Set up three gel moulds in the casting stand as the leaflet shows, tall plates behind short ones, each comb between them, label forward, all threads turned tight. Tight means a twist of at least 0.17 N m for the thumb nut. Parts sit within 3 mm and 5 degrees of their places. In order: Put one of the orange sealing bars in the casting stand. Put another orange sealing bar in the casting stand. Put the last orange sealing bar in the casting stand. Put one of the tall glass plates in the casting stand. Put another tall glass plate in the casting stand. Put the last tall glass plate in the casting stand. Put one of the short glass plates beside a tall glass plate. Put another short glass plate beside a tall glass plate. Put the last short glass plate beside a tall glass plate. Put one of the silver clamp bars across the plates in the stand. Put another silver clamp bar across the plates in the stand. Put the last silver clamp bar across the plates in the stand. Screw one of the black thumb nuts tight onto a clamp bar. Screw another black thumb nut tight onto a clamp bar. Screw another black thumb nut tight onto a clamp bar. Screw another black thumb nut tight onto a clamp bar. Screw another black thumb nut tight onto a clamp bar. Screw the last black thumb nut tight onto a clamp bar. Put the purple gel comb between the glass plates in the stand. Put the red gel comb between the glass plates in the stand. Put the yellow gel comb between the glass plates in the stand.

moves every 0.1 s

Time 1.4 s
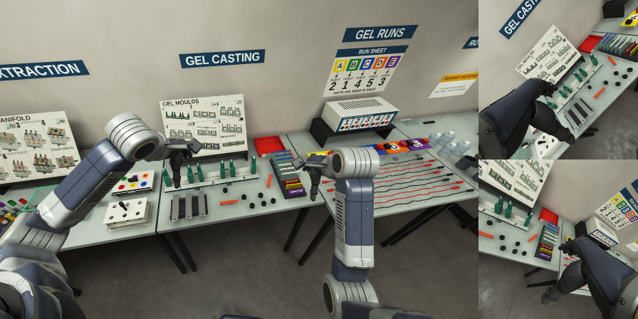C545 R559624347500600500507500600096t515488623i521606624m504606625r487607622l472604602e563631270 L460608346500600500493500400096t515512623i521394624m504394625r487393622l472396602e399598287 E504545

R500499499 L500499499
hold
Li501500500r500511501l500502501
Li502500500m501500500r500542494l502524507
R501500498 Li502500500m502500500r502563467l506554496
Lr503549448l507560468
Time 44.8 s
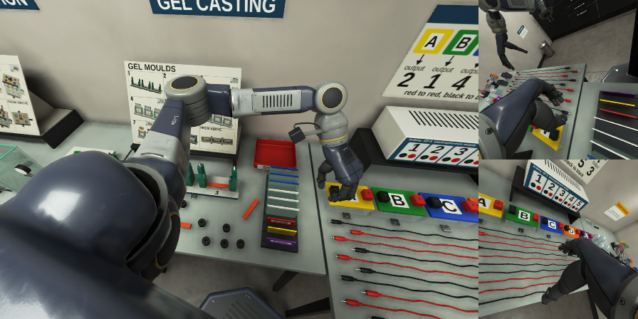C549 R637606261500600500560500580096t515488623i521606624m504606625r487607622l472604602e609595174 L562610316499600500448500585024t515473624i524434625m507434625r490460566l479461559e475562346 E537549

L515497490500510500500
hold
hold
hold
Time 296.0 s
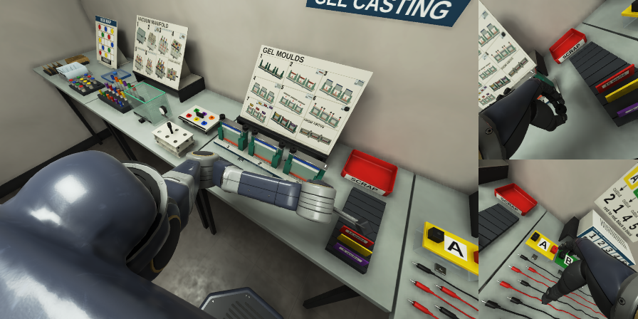C549 R637605261500600500560500580096t515488623i521606624m504606625r487607622l472604602e610594174 L562635321502600503441504420017t515471625i524440626m506439625r491459558l479460552e476604333 E537549

L517466542e509476513
L516467542500499500500e509476512
L516471543r500498499l500499499e509477510
L517477542e509480508
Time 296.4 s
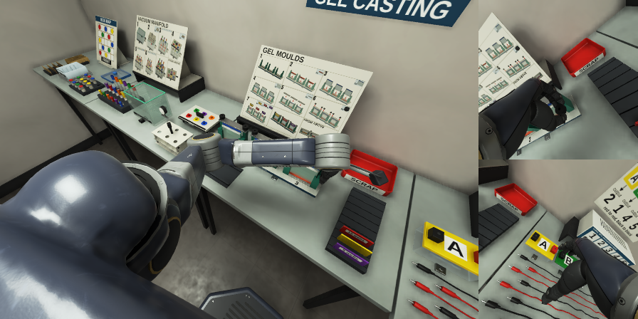C549 R637605261500600500560500580096t515488623i521606624m504606625r487607622l472604602e610595174 L570622340502600503441503419017t515471624i524440626m506439626r490458556l478458551e480594338 E537549

L515487535
L510495526
L505499513
hold
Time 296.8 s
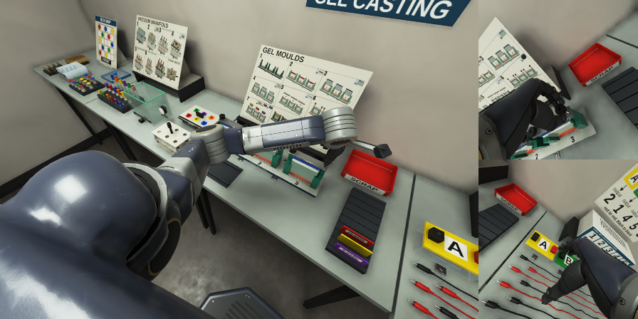C549 R637605261500600500560500580096t515488623i521606624m504606625r487607622l472604602e610594174 L575618352502600502441503419017t514471624i524440626m506439626r490457556l478458551e483590339 E537549

hold
L498500500
hold
L498502499
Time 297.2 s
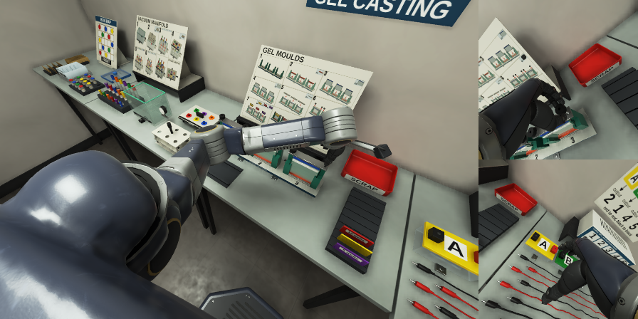C549 R637605261500600500560500580096t515488623i521606624m504606625r487607622l472604602e610594174 L575618352502600503441504419017t514471624i524440626m506439626r490457556l478458551e483590339 E537549

L498504498500501499500
L498505498500501498500
L498505499
L498505500
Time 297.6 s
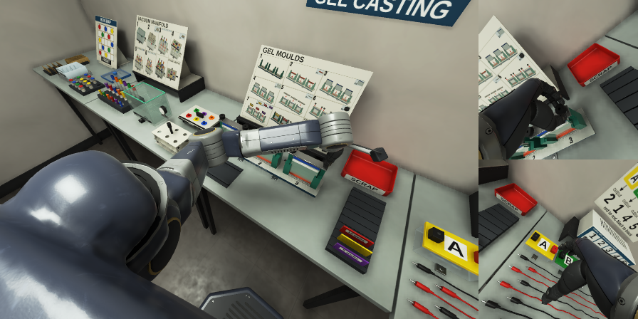C549 R637605261500600500560500580096t515488623i521606624m504606625r487607622l472604602e610594174 L575621352504600503441505420017t514471624i524440626m506439626r490457556l478458551e481592339 E537549

L498505500
L499505500
L499505500
hold
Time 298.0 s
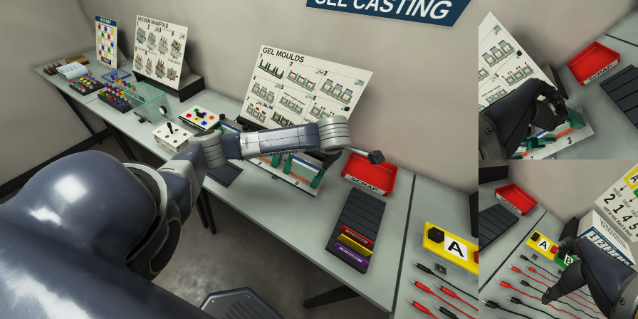C549 R637605261500600500560500580096t515488623i521606624m504606625r487607622l472604602e610594174 L575623352504600503441505420017t514471624i524440626m506439626r490457556l478458551e481593338 E537549

L498501500
hold
hold
L498501500498499503500t501488497i499506498m500505498
L497500500497499505500t500497499i500502499m500502499
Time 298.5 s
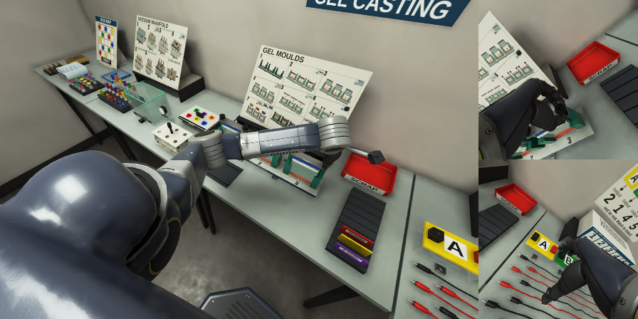C549 R637605261500600500560500580096t515488623i521606624m504606625r487607622l472604602e610594174 L575623352502600502441503419017t515471624i524440626m506439626r490457556l478458551e482593338 E537549

L492500503t500501500i500499500m500499500
L486499506t500503500i500498500m500498500
L480499502t500504500i499498500m500497500e485501502
L482499493t500505500i499498499m500495500e488501501
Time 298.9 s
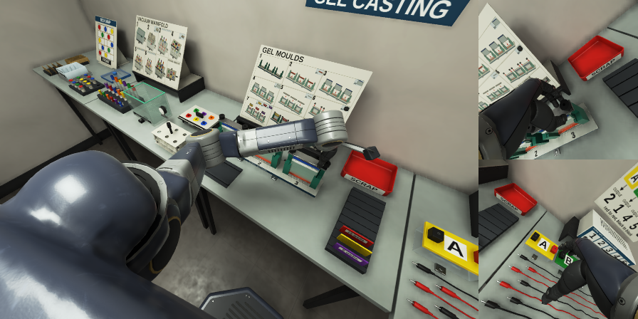C549 R637605261500600500560500580096t515488623i521606624m504606625r487607622l472604602e609594174 L570623353500600501442500419024t515474624i524433627m506437626r490457556l478458551e478593339 E537549

L505500480t500503500i499497499m500494500r500501502l500501501e511499498
L530500474t500501500i499499498r500502506l500501504e533495496
L536500488t500499500r500502504l500502504
L525499509i500506499r500501506l501502506
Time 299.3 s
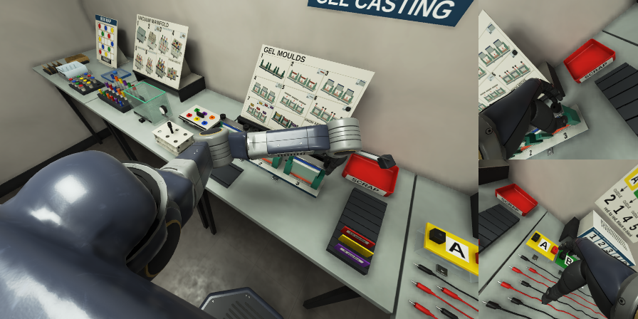C549 R637605260500600500560500580096t515488623i521606624m504606625r487607622l472604602e610594173 L578623348499600500442500419033t515477624i523429625m506428626r490459560l478459554e487591337 E537549

L496498526m500503499r500501505
L471499526r500501505l501501504
L463500508r500500502e470506504
L472500488t493493499r500500501
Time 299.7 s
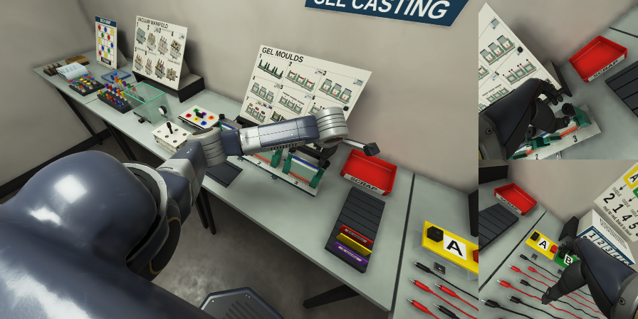C549 R637605261500600500560500580096t515488623i521606624m504606625r487607622l472604602e610594174 L570623356500600500442500419032t516478625i523431625m506431625r490460566l479461559e479592339 E537549

L504500471t498498499
L530500471t500499500
L537500487i501504500
L524500509i501506499e518488500
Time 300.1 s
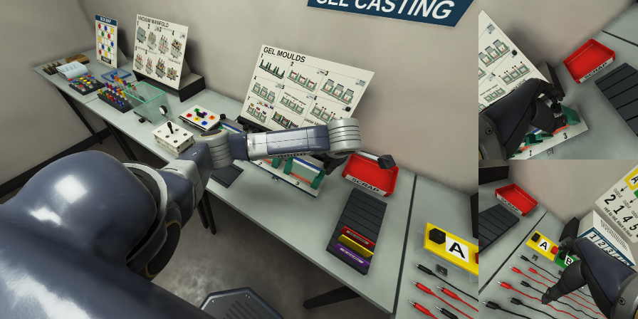C549 R637605260500600500560500580096t515488623i521606624m504606625r487607622l472604602e610594173 L578623348499600500442500419031t515475624i523430625m506429626r490460566l479461559e487592337 E537549

L495498526i501501500e492494505
L470499527e473504505
L463500508i500499500e470509503
L473500489t492494499
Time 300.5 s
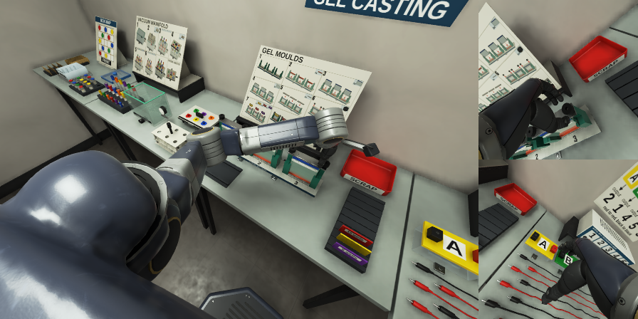C549 R637605261500600500560500580096t515488623i521606624m504606625r487607622l472604602e610595174 L570623356500600500442500419031t516477625i524431625m506431625r490460566l479461559e479592340 E537549

L504500472t498498499
L530499471
L536500487t501500500i501505500
L524500509m501504499e518490499
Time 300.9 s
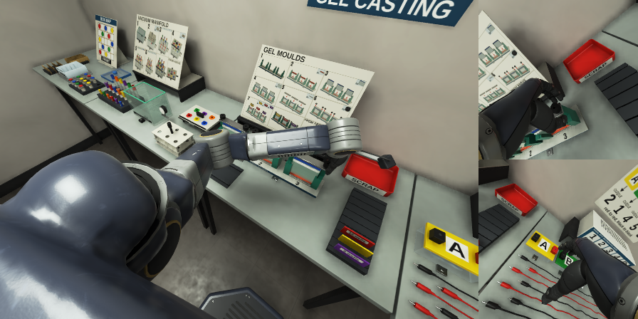C549 R637605260500600500560500580096t515488623i521606624m504606625r487607622l472604602e610594173 L578623348499600500442500419031t515475624i524430625m506429626r490460566l479461559e487592337 E537549

L494498526e493495504
L470499527e472503506
L464500508
L473500488t492494499
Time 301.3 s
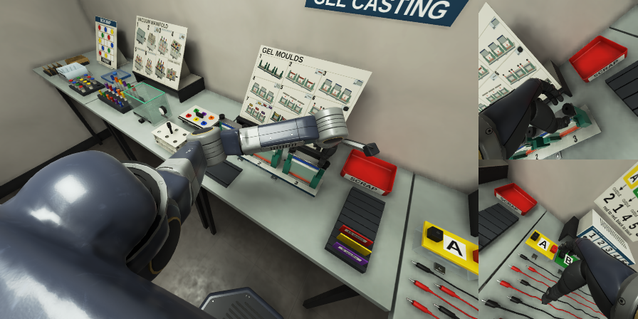C549 R637605261500600500560500580096t515488623i521606624m504606625r487607622l472604602e610594174 L571623356500600500442500419032t517478625i524431626m506431625r490460566l479461559e479592339 E537549

L504500471t498498500
L530500471
L536500487e534490496
L524500510i500505499e518489500
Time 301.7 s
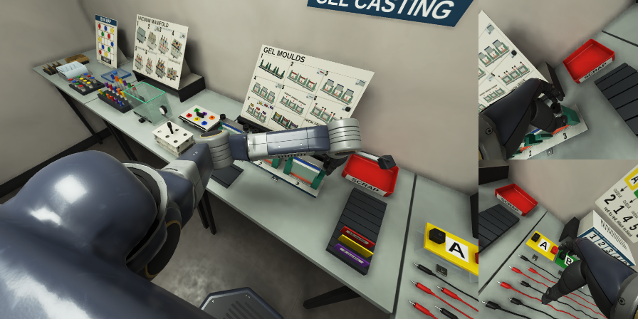C549 R637605260500600500560500580096t515488623i521606624m504606625r487607622l472604602e610594173 L578623347499600500442500419031t515476625i524430626m506429626r490460566l479461559e487592337 E537549

L494499526e492496504
L470499526e472504505
L464499508i500499500
L470500491t493494499
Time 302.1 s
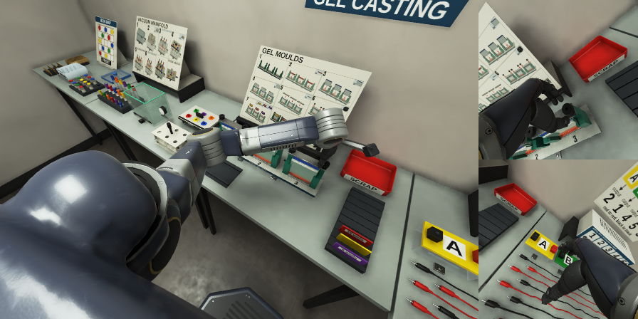C549 R637606261500600500560500580096t515488623i521606624m504606625r487607622l472604602e610595174 L571623356500600500442500419032t516478625i524431625m506431625r490460566l479461559e479593339 E537549

L485501485
Lt500499500
L499499498
L499499499
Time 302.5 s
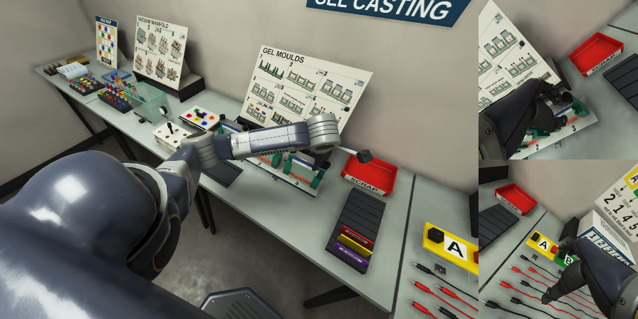C549 R637606261500600500560500580096t515488623i521606624m504606625r487607622l472604602e609595174 L567624352500600500442500419030t515475625i524430625m506431625r490460566l479461559e476594338 E537549

L502499497i500501500
L518499485
L534500476e536492497
L537500488i501505499
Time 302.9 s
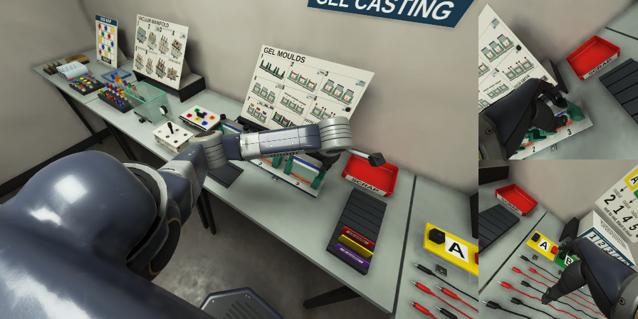C549 R638605260500600499560500580096t515488623i521606624m504606625r487607622l472604602e610594173 L574623348499600501443500418034t515475625i523426626m506426626r490460566l479461559e484592337 E537549

L524500510i500506499
L495498526i500501500
L470499526
L463500508e469506504
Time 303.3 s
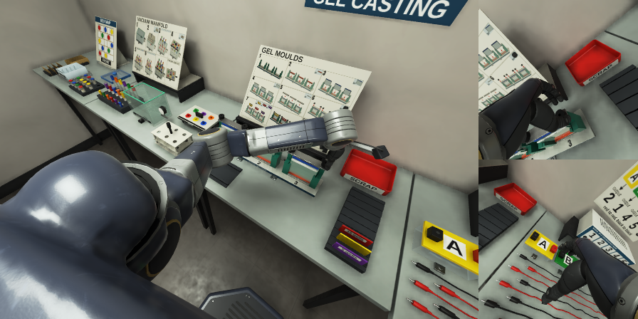C549 R637605261500600500560500580096t515488623i521606624m504606625r487607622l472604602e609594174 L576623354500600500441500419032t522478625i524431625m506431625r490460566l479461559e482592339 E537549

L472500489t492494499
L503501472t498498499
L530500471
L536500487
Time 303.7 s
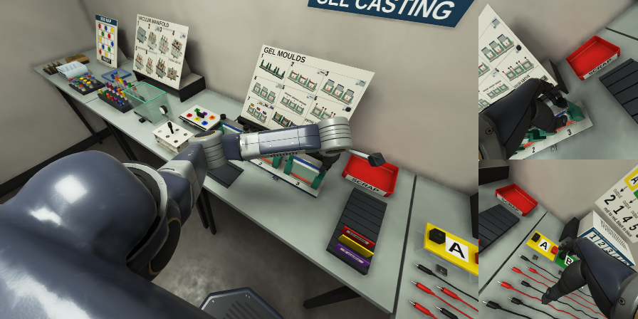C549 R638605260500600499560500580096t515488623i521606624m504606625r487607622l472604602e610594173 L574623348500600501442500418034t515475624i523426626m506427626r490460566l479461559e484593337 E537549

L524500510i500506499e518491499
L495498527i500501499e492494505
L470498526
L463500508i500499500
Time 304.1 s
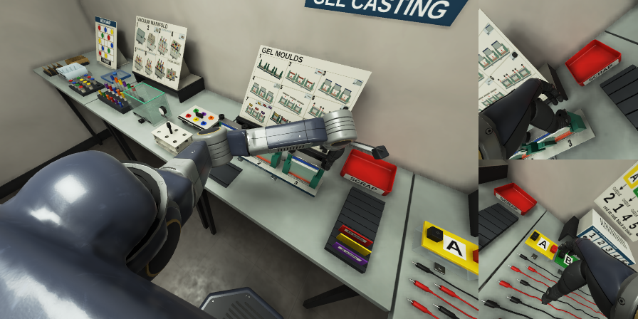C549 R637606261500600500560500580096t515488623i521606624m504606625r487607622l472604602e609595174 L574623355499600500441500419035t522481625i523431625m506431625r490460566l479461559e482592339 E537549

L472500489t492494499
L504501472t498498500
L530500471t500499500e533493496
L536500487t501500500
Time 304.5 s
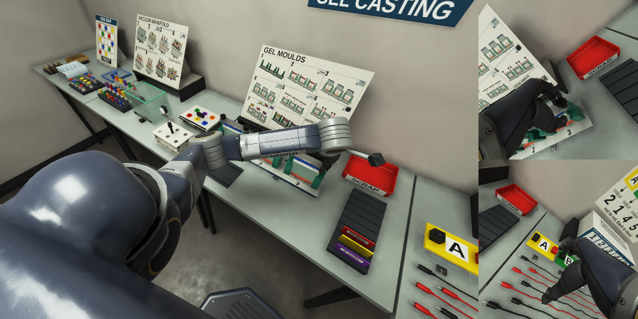C549 R638605260500600499560500580096t515488623i521606624m504606625r487607622l472604602e610594173 L574624348499600501443500418034t514476624i523426626m505427626r490460566l479461559e484593337 E537549

L524499509i501506499
L495498526i500502500
L470499527
L464500509i500499500e470506504
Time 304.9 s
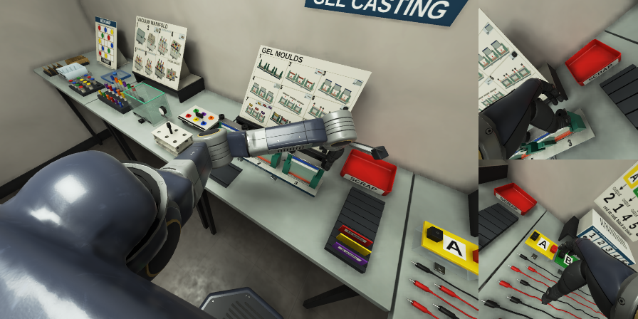C549 R637606261500600500560500580096t515488623i521606624m504606625r487607622l472604602e609595174 L574624355499600500441500419035t522481625i524431625m506431625r490460566l479461559e482593339 E537549

L473500489t492494499
L503501471t498498500
L529499471
L536499487i501506500
